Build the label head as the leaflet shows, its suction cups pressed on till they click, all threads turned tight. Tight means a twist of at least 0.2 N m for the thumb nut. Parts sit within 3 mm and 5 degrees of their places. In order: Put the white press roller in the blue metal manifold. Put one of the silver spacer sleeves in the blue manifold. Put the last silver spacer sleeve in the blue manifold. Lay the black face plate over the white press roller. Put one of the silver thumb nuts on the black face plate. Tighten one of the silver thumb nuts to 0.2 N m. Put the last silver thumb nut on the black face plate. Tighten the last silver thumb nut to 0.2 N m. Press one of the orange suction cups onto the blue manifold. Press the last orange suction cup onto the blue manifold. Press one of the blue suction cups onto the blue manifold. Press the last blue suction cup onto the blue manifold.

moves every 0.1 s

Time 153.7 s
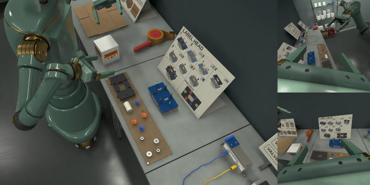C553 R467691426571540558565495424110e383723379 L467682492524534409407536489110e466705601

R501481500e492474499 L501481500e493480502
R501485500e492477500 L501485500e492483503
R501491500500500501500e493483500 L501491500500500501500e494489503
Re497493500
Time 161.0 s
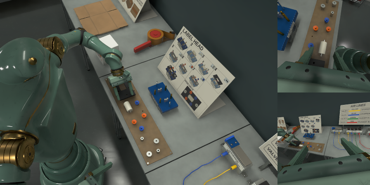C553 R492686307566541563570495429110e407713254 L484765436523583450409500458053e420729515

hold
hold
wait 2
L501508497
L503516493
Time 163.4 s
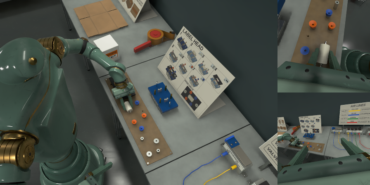C553 R492686307566541563570495429110e407713254 L487782429523583450409500458033e422740507

L518463504
L528456508500500499500
L538463509
L543467510e532491491
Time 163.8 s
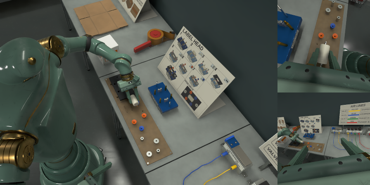C553 R491686307566541563570495429110e407713254 L498767432523583450409500458031e432734507

L545470511
L546472511
L549477511500499499500
L550484511
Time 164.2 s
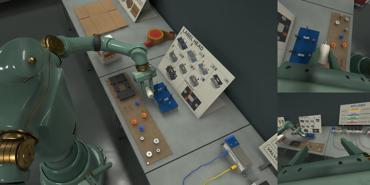C553 R491686307566541563570495429110e407713254 L518756436523583449409500458031e446729502

L546498511
L539510510
L525517507
L511518503
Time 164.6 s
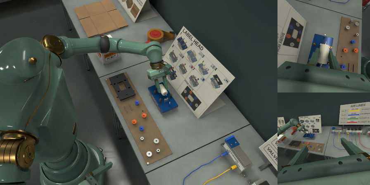C553 R492686307566541563570495429110e407713254 L534758440523583449409500458031e456727495

L502512501
L499505501
hold
hold
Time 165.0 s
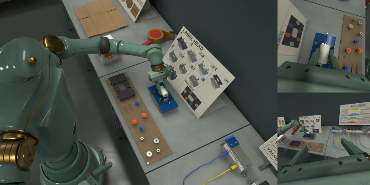C553 R492686307566541563570495429110e407713254 L534762440524583450409500458031e455728495

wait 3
L500502500
L500506500500501500500
L500508499
L500508500
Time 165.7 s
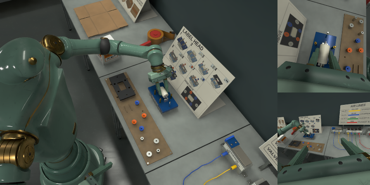C553 R492686307566541563570495429110e407713254 L535764440523583449409500459031e455728494

L500507500
L499506500
L499505500
L499503501
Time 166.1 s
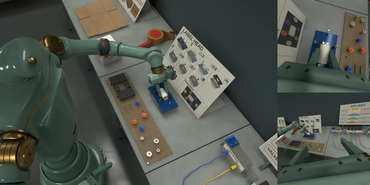C553 R492686307566541563570495429110e407713254 L535767440523583449409500459031e455730494

L499501502
L499500502
L499500502
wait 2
L500500500e500503497
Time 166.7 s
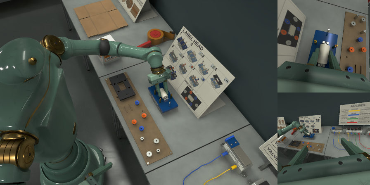C553 R492686307566541563570495429110e407713254 L535767440523583449409500459031e454730494

L500500499
L500500499
L500501499
hold
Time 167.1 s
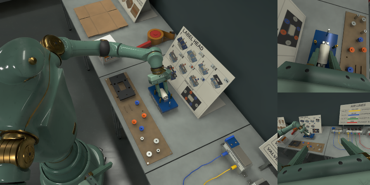C553 R492686307566541563570495429110e407713254 L535767440523583450409501459031e454731493

hold
hold
L500501500499500500510
L500501500499500500507
hold
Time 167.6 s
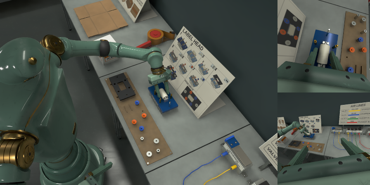C553 R492686307566541563570495429110e407713254 L535768440523583449409500459038e454731493

hold
hold
hold
L499489500
L499476499500501500500
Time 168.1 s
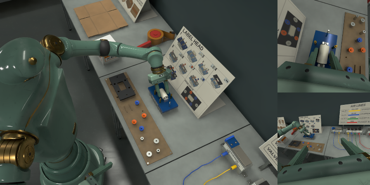C553 R492686307566541563570495429110e407713254 L535765440523583449409500459038e455730493

L497462496500503500500
L494456490500504500500
L488458479499505500500
L482467468499505500500
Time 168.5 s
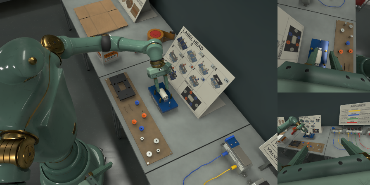C553 R492686307566541563570495429110e407713254 L531749434520582447407500464038e458724495

L477482460499505500500e506503491
L475497456499505500500e504511487
L474509455499506500500e502516485
L475516456499506500500
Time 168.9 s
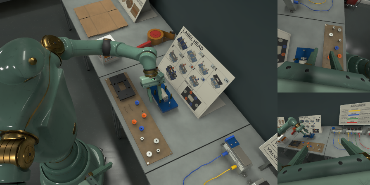C553 R492686307566541563570495429110e407713254 L521748416517582445404500471038e459727490

L476521457499505500500
L476525458499505500500
L477528460500505500500
L479530462500505500500
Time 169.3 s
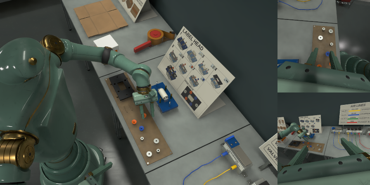C553 R492686307566541563570495429110e407713254 L511759398513582444402500478038e459734483

L480530464499505500500e494521478
L482530468499505500500e493520479
L487525476499504500500e494515484
L493518485e496510489
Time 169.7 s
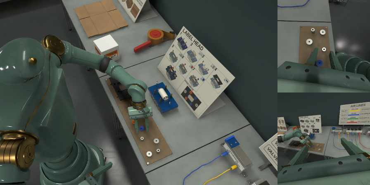C553 R492686307566541563570495429110e407713254 L505770386509581442401500484038e457742475

L497509493500501500500
L499503498
hold
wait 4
L500507498
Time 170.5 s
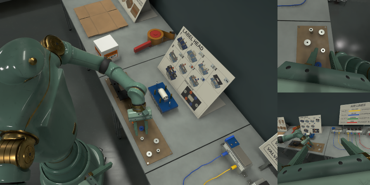C553 R492686307566541563570495429110e407713254 L505772385509581442401500485038e456743473

L501514496
L501518494
L501518494500500499500
L500517495
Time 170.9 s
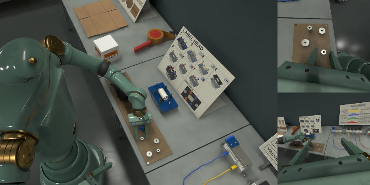C553 R492686307566541563570495429110e407713254 L505780383509581442401500485038e455745471

L500513496
L500507498
hold
hold
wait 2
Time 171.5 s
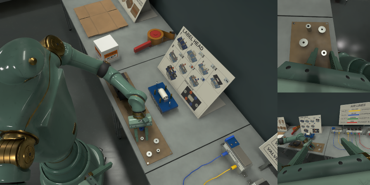C553 R492686307566541563570495429110e407713254 L505782382509581442401500485038e454747469

L500500500500500500462
hold
hold
hold
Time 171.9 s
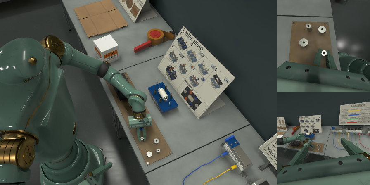C553 R492686307566541563570495429110e407713254 L505782382509581442401500485015e454747469

L500497500
L501489502500499500500
L503479506500498500500
L511472518500495500500
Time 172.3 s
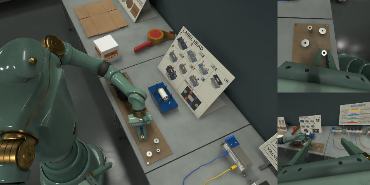C553 R492686307566541563570495429110e407713254 L506778383510581442401500483015e455745471

L519469530500492500500e504488518
L524471539500490500500e502487521
L526474542500490500500e501486521
L527477544500490500500
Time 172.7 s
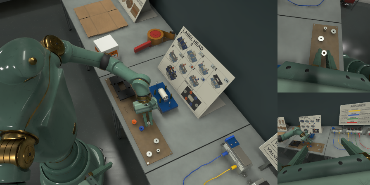C553 R492686307566541563570495429110e407713254 L515766398517581444404500471015e457740479

L528478544500490500500
L529480545500490500500
L530482545500490500500
L530484544500490500500
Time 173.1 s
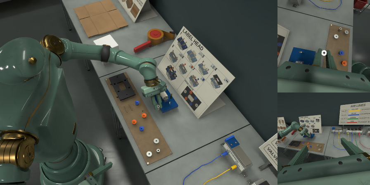C553 R492686307566541563570495429110e407713254 L527758416525581447410500457015e457733487

L529486541500491500500
L524492531500493500500e503494503
L518498519500495499500e503498499
L509501508500497499500
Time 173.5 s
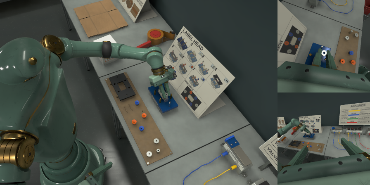C553 R492686307566541563570495429110e407713254 L538755429530581449414500448015e459729489

hold
hold
hold
hold
hold
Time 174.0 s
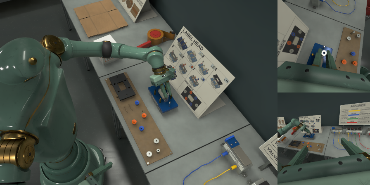C553 R492686307566541563570495429110e407713254 L539755430531581450415500447015e459729489

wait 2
L503500495
L506501489
L508501486
L508501486
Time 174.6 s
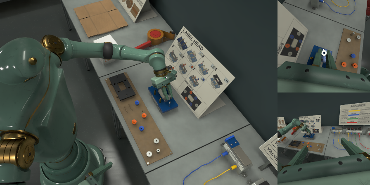C553 R492686307566541563570495429110e407713254 L541755426531581450415500447015e461729486

L505503491
L502505496
L500506499
L500506500
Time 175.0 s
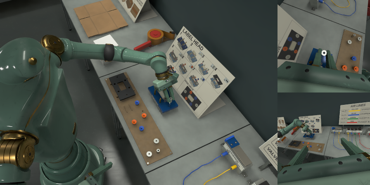C553 R492686307566541563570495429110e407713254 L542757424531581450415500447015e462730483

L500507500
L499507500
hold
hold
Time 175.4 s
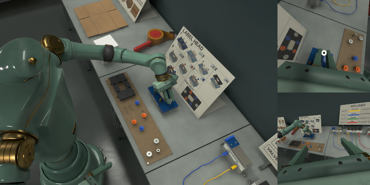C553 R492686307566541563570495429110e407713254 L542760424531581450415500447015e462731483

hold
hold
hold
L500507500
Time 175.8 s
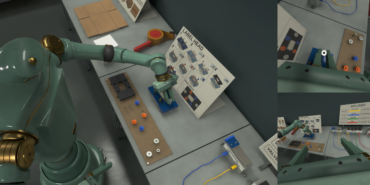C553 R492686307566541563570495429110e407713254 L542760424531581450415500447015e462731483

L500514500
L500518500
L500517500
L500514500
